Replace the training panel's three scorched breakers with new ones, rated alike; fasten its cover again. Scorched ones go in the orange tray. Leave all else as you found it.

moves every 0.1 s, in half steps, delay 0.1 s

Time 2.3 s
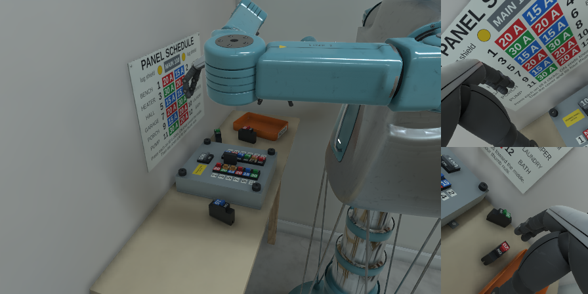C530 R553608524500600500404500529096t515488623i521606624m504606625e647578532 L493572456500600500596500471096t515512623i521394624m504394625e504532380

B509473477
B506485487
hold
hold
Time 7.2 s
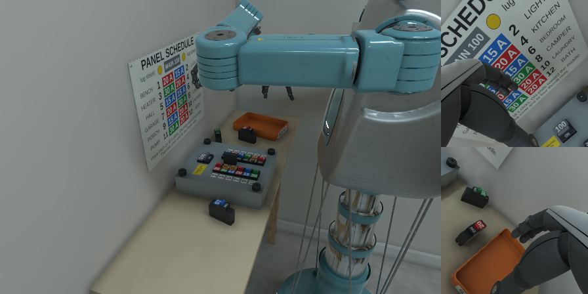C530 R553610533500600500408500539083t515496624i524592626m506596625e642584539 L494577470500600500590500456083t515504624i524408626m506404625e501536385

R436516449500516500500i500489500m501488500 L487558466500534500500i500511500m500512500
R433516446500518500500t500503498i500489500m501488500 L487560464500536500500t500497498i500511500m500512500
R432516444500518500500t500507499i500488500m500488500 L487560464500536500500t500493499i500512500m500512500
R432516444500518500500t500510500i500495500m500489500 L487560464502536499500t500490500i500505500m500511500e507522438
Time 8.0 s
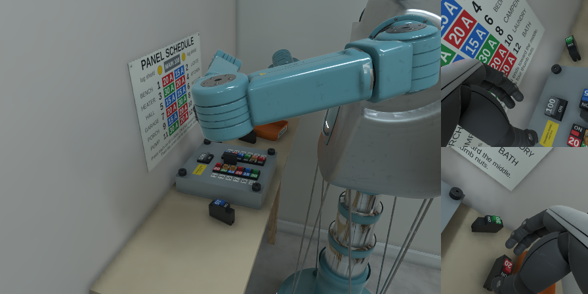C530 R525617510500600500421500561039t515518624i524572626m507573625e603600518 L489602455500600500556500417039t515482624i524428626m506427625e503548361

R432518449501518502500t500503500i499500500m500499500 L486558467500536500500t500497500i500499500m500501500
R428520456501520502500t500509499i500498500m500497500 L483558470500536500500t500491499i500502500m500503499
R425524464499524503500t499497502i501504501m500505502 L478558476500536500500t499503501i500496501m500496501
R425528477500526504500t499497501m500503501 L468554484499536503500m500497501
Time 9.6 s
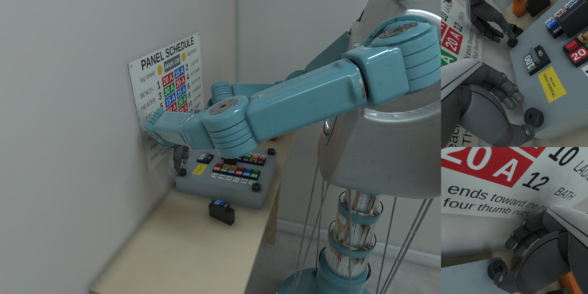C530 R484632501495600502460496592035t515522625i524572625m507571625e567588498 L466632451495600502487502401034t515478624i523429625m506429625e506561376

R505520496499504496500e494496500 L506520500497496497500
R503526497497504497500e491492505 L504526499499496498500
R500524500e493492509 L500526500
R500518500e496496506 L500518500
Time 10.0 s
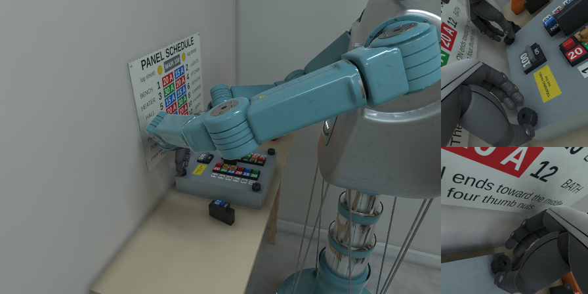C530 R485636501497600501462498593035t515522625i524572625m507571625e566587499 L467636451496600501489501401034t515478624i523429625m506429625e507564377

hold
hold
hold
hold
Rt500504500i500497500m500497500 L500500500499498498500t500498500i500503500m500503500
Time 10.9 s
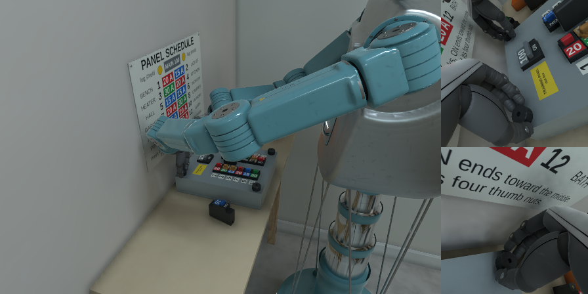C530 R485638500497600501461498592024t515527625i524566625m507566625e566587499 L467638451497600501493501400024t515473624i523434625m506434625e507564377

R501500502500482500500t500499500i500495500m500495500 L500500500500482500500t500502500i500505500m500505500
R501500502502466499500i500494500m500494500 L500500500500468500500i500505500m500505500
R500500500502454499500i500496500m500500499 L500500500500454500500t500499500i500501500m500501500e491476469
R502500499502448499500t501510498i499496499m500497498 L499500498503448501500t501490498i500504498m500504498
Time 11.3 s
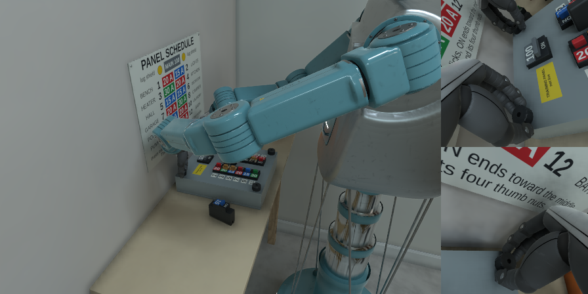C530 R485638501497600502441497581021t515525625i525561626m507561626e570589505 L467638451497600500515500401022t515475624i524439626m506438626e506562372

R501500497500446500500t501519495i498493497m499494497 L501500497502446499500t502481496i499508497m500508496e496484478
R499500498500444500500t501516496i498494497 L502500499504444499500t502477493i498511496m499511494e508512480
R500500500502442499500t500516495i498492497m500493497 L502500499504442499500t502479493m499512494e516536481
R500500500502440499500m500493497 L500500500502440499500t503479493i498512496m499514494
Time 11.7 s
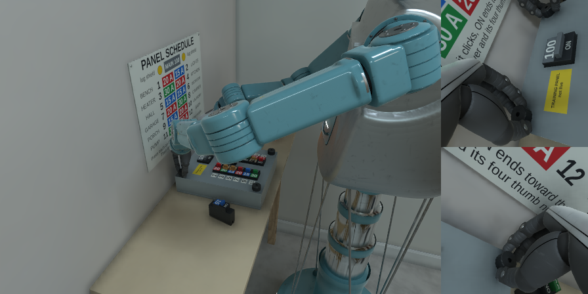C530 R485638500497600502413496550018t516528624i524562625m506561625e576590515 L467638451497600501552502415017t514471624i524440625m506438625e507563368

R500500500501434497500i499491497 L500500500502432499500
R500500500501416497500e508466563 L500500500502414499500
R502500499501402497500t501518495i498490497m500491497 L500500500504400499500
R503500501502404499500t501520494i498489496m500490496 L500500500504400500500
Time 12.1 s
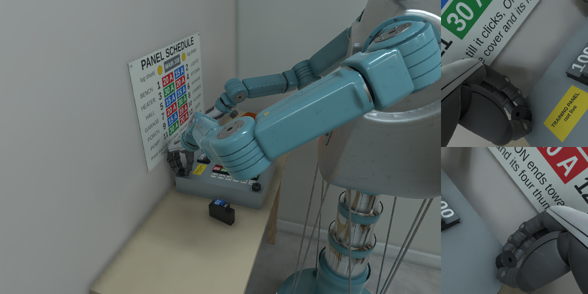C530 R484638500497600502400498492018t515529624i524562625m506561625e578583527 L467638451498600501591503459017t515471624i524440625m506438625e512572372

R503500501502412499500t502521493i498488496m500489495 L502500499503408501500
R503500501502418499500 L502500499502414499500e516518573
R503500501501420497500m499489495 L502498499502418499500
R502498499501440497500 L502498499500440500500
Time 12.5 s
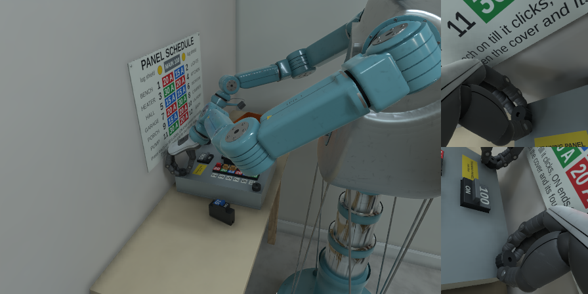C530 R484638500496600501423498436017t515529624i525562625m507561625e572576530 L466638451497600502598503521017t515471624i524440625m506439625e515577386

L504498499499472498500
R503498501502492499500 Lt502481495i498509497m500511496
Lt501485496i498508497m500509496
Lt501483495i498509497m500511496
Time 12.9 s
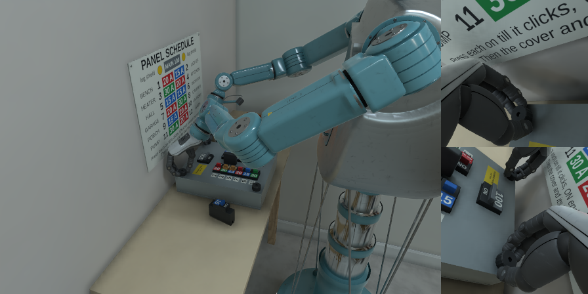C530 R484638500496600501432498426017t515529624i525562625m506561625e569575528 L466638451497600501594503533017t515471624i524440625m506438626e516577390

R503498501t501519494m500490496 L503500501t502481494i498510496m499511495
Rt500509497i499494498m500495498 L503498501t501491498i499505499m500506498
R503496501t500499500i500501500m499500500 L503498501500500500500t500501500i500499500m500500499
Rm500501500 Lt500501500m500499500
Rt500499500i500501500m500501500 Lt500502500i500499500m500499500
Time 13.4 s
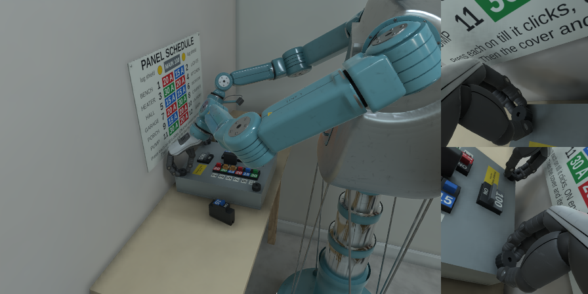C530 R484638500496600501432498427020t515528624i525564626m505563626e569574529 L466638451497600501594503533020t515473624i524438626m506437626e516577390

Rt500498500i500501500m500501500 Lt500502500i500498500m500498500
Rt500497500i500502500m500502499 Lt500503500i500497500m500497500
Rt500496500i499506499m500506499 Lt500504500i500492499m500493499
Rm501506499 Lt500502500i500494499m500495499
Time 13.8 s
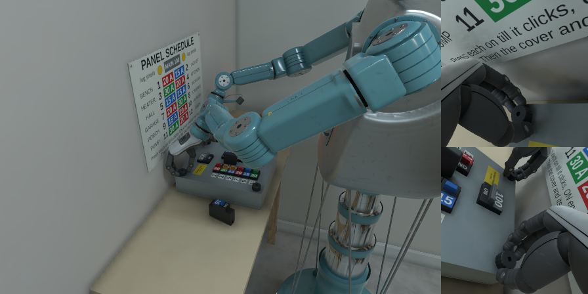C530 R485637501497600501432499427025t515526624i525566626m506566625e569574529 L467637451497600501594503533026t515475624i524435626m506434626e516577390

Ri499503500m501504500 Li500496500
Rm501501500 Lm501500500
Ri500499500 L499500498m500501500
R501502497i500499500
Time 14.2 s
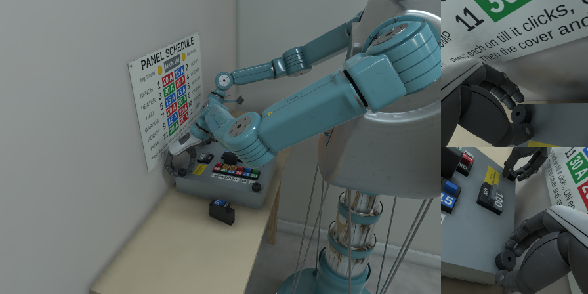C530 R485637501497600502432499427032t515524624i524570625m507570625e569574529 L467637451497600501594503533032t515477624i524430625m507430625e516577390

L499500498
hold
hold
R502500499 L503500497
R521498494 L517498483
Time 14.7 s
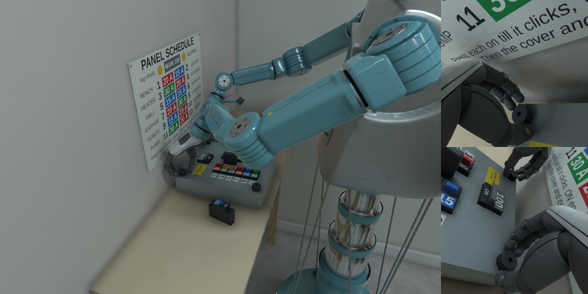C530 R485637500497600501432499427032t515524624i524570625m507570625e570575529 L467637450497600501594503533031t515477624i524430625m506430625e516577389

R541496489 L532496471
R546496498 L541498478
R542498514m500497500 L543498495
R530500534m499496500 L540500515i499504499
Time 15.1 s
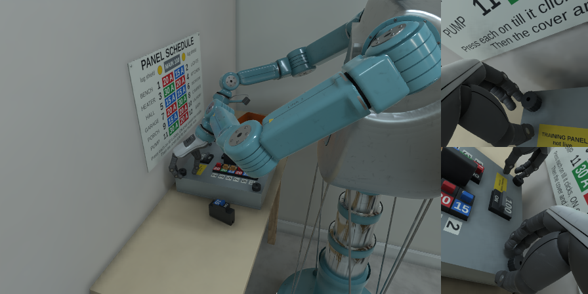C530 R492637499497600502432499426033t515524624i524570625m507573625e577576535 L473637446497600501594503533033t515477624i524427626m506430625e517580383

R513500542m499495500 L530500529i499505499
R494500543m499495499 L515500541e503496537
R479502540 L500500545e502488546
R467502531 L486500542i500499500
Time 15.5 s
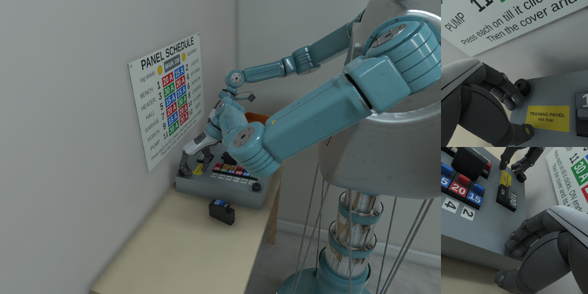C530 R494637507497600502432499426030t515524624i524570625m506568625e578575537 L478637452497600501594503533030t515477624i523432625m506430625e518579390

R464500524500502500500m500501500 L480500537
R462498508m500502500 L471500526
R461500493 L460502513m501496501
R465500475500500500500 L459502492
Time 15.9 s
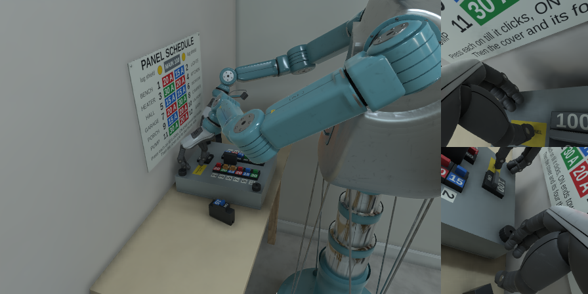C530 R487637511497600501432499427030t515524624i524568625m506569625e571573531 L473637459497600501594503533030t515477624i523431625m506433624e519577397

R478500463 L465500475m500495501
R501500457i501505501 L483498461m500497501
R525500459i501506501 L503500452
R542502459 L517500449
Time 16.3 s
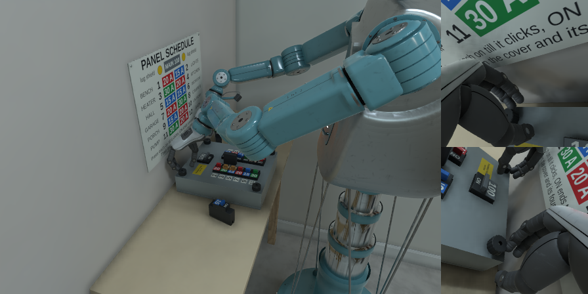C530 R483636504496600501431498427032t515524624i523572626m506570625e570574529 L468637454497600501595502532033t515477624i523431625m507427626e517577391

R546500468 L525500452m499502500
R545500488i500498500 L532500471m499502500
R541502513i500498499 L540500494i500504500e503506484
R531502531m500495499 L540500515i500504500m500502499e502504506
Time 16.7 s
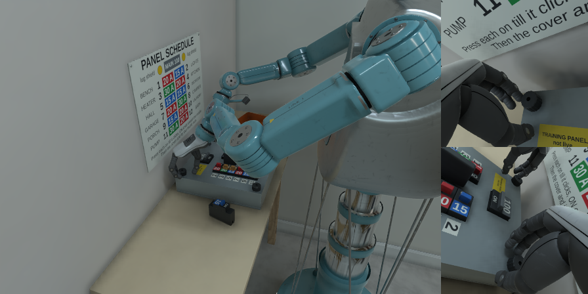C530 R492636499496600501432499427034t515524624i524571626m506574626e577576534 L473637446497600501594503533033t515477624i524428625m506429626e517579383

R518502542i500499500m500494499 L533500531
R497500544m500494499 L515500539
R479500542 L496500540
R468502533m499499500 L486500542i500499500
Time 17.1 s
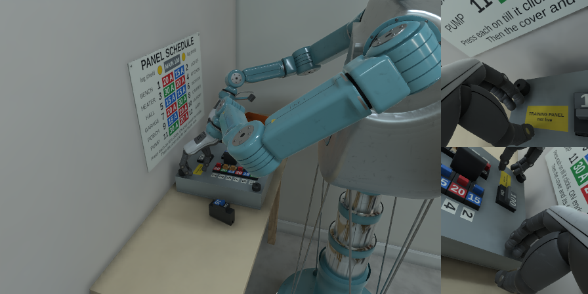C530 R494636507497600501432498427030t515523624i524570625m507567625e578575536 L478637452497600501594503533030t515477624i524432625m506430625e518580390

R467502525m499502500 L482500537
R463498509 L471500526
R461500493 L460500513i500499500m501497501
R465500475 L459502494m500496502
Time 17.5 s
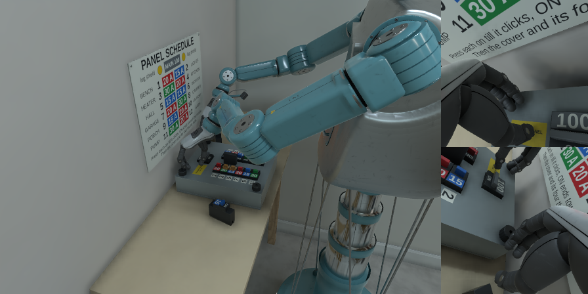C530 R487636511497600501432498427030t515524624i524569625m506569625e571573531 L473636459497600501594503533030t515477624i524431625m506433624e519577397

R480500463 L465502475
R504500458e503500501 L483498461m500497501
R525500459i501505501 L503498452
R540502459 L519500448
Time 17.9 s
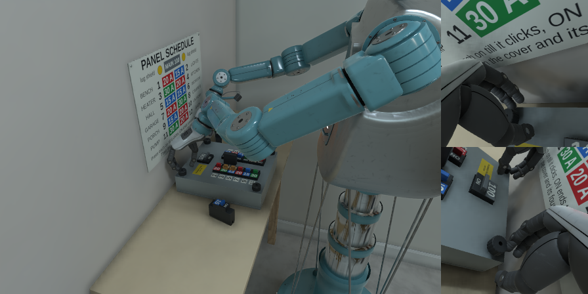C530 R483636504496600501431498427032t515524624i523572626m506569625e570573530 L468636454497600501595502533033t515477624i524430625m507427626e517577391

R546502468 L525500452e495508446
R545500488i500498499m501499500 L532500471m500502499e498506465
R543502512 L538500494i499504499
R533502532m501495499 L540500515i500504499
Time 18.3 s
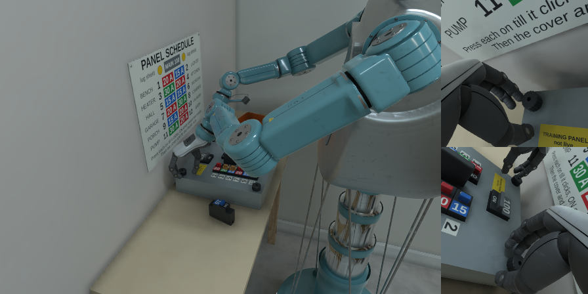C530 R492636499496600501432499427034t515524624i524571625m506574626e577575535 L473636446497600501594503533033t515477624i524428626m507429626e517579383

R519502544i500499500m500494499 L533500531m500501500
R497500544m499494499 L515500541
R479500540m499496499 L496500542i500500501
R469502533 L485498540i500499500
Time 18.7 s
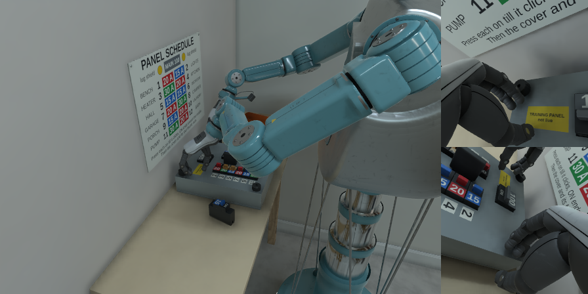C530 R494636507497600501432498427030t515523624i524570625m507568625e578574537 L478636452497600501594503533031t515477624i524432625m507430625e519580390

R466500523m500502500 L482498537i500499500
R465498509 L473500525
R461498493 L461500510
R468500476 L459498492
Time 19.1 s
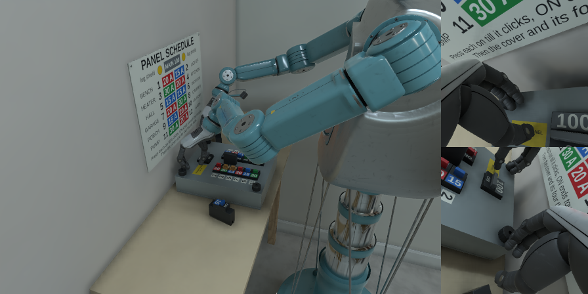C530 R487636511497600501432498427030t515524624i524569625m507569625e570573531 L473636459497600501594503533030t515477624i524431625m507432625e519577397

R478498463 L464500477m500497501
R504498458i500505501 L484498463
R525498459 L503498450m499496501e487504447
R540500459i501503501 L518500444
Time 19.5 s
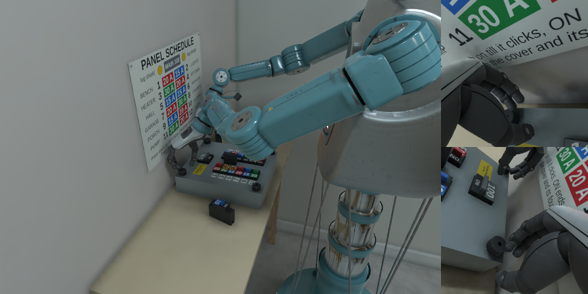C530 R483635504496600501431498427032t515524624i523571625m507569625e570573530 L468635455497600501595503532032t515477624i524431625m507428626e517577391

R545500466 L525500452
R546502487i501498500m500499500 L532502471m500502499
R543504512e536500534 L540502492
R531504533m500497500 L540502515i499503500
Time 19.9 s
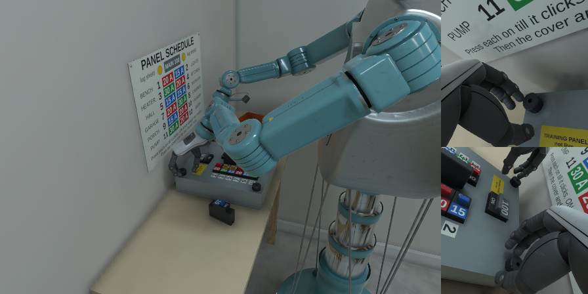C530 R492635499496600501432498427033t515524624i524571626m507573626e577575536 L473635446497600501594503533033t515477624i524428625m506429625e517579383

R519504544i499499500 L532500529m500501500
R499502543m499496500 L515500541i500503500
R481502535 L498500541i500501500
R470500528m500501500 L487500539i500499500
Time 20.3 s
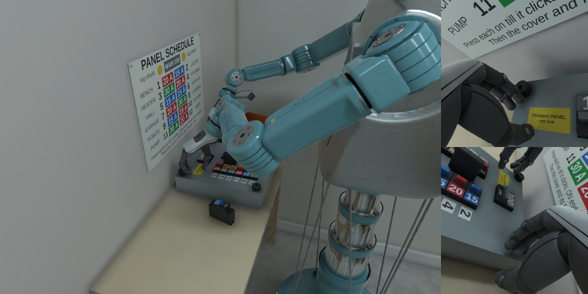C530 R494635507497600501432498427031t515524624i524570626m506569626e578574537 L478636452497600501594503533031t515477624i523431625m506430625e519580390

R466500523 L481500535
R463498509 L471500526
R463500492 L462498512
R468500476 L461500493
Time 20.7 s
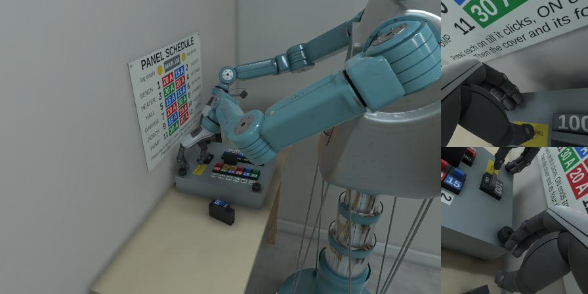C530 R487635511497600501432499427031t515523624i523570626m506570626e571572532 L473635459497600501594502533031t515477624i523430625m506431625e519577397

R479500465 L466500478e486488486
R503500463 L484500461m500497501
R527500462i501500500 L502502448m500495502
R538502465i501499499 L518506444
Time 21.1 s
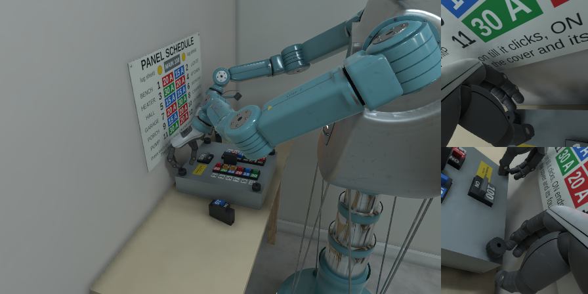C530 R484635504497600501432498427032t515523624i523572626m506570626e570573531 L468635454497600501595503532032t515477624i523430625m507430625e516576391

R543502471i501497499 L525504452
R541502491 L532504471i500501500m500501500
R539502513m500497499 L540504492
R529502532i499500500 L541502513i500503499
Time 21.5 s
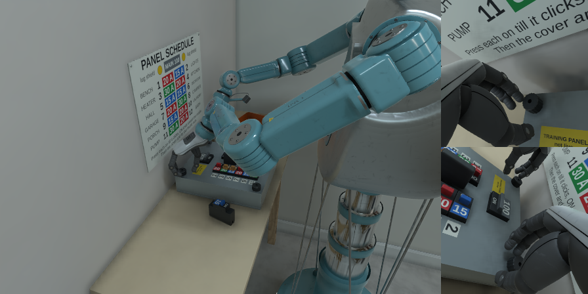C530 R492635499497600501432499427032t515523624i525569625m507572626e577575536 L473635446497600501594503533033t515477624i524428626m507429626e517579383

R515500541 L534502528i500505499
R496500540 L517500541
R479502536 L500500545
R471500530m500501500 L487500541i500499500
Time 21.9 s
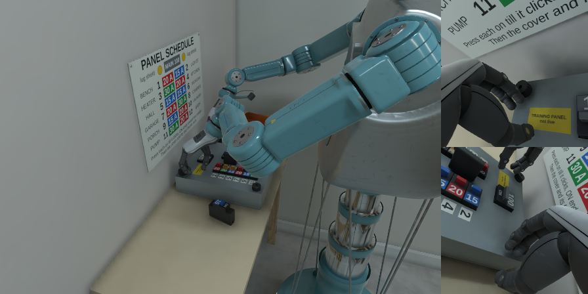C530 R494635507497600501432499427031t515523624i524569625m507569625e578574537 L478635452497600501594503533031t515477624i524432625m507430626e519580390

R465498521 L482500537
R462500508 L473500525
R461500493 L463500509e492480520
R468500476 L459500492
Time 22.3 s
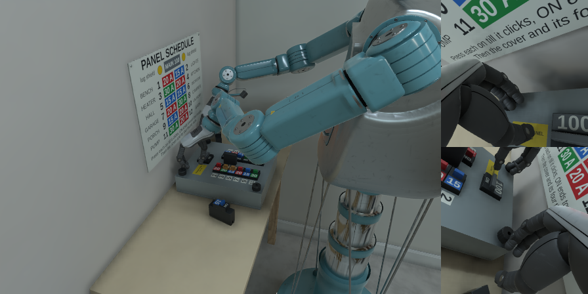C530 R487636510497600501432498427031t515523624i523569625m507570625e571573532 L473635459497600501594502533031t515477624i524431625m507431625e519577397

R478500463 L464500477m500499500
R499506456e495502493 L476506460
R512510453e508508505 L488510449m499497500
R512508470i501500500e508508505 L496510461
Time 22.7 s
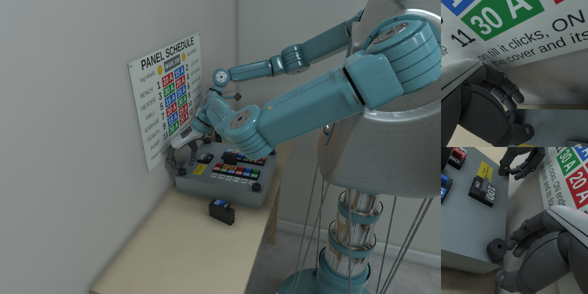C530 R483636503497600501432499427032t515523624i523570625m507570625e569573529 L467636454497600501595503533031t515477624i524430625m507430625e516576391

Lm500499500
Lm500500501
Lm500501500
Lm500501500
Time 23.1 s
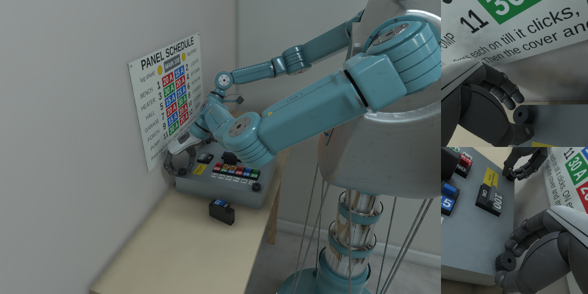C530 R485637500497600501432499427032t515523624i524570625m507570625e569573529 L466637451497600501594503533032t515477624i524430625m506429626e516577390

hold
R500500500500498500500t500504500i500495500m500496500 L502500499500498500500t500495500i500504500m500505500
R500500500500496500500 L500500500500494500500
R500500500500492500500i499495500m500496500 L500500500500486500500i500504500m500505500
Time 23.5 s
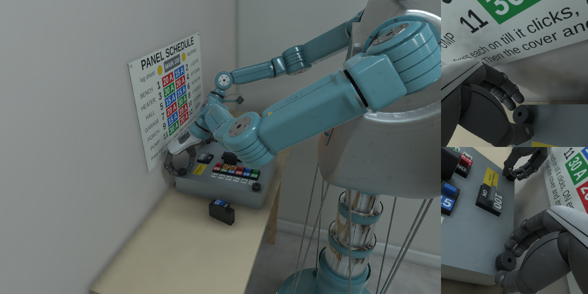C530 R485637500497600501432499426027t515525624i524568625m507568625e569573529 L467637450497600501594503534027t515474624i524432625m506433625e516577390

R500500500500488500500t500503500i499495500m500496500 L500500500500478500500t500496500i500504500m500505500
R500500500500484500500t500503500i500495500m500496500 L500502500500470500500t500501500i500504500m500505500
R500500500500482500500t500498500i500500499m500496500 L500500500502464499500i500504500m500501500
R500498500502480499500i500501499m500495500 L501500502502462499500t501494499i499500500m500502499
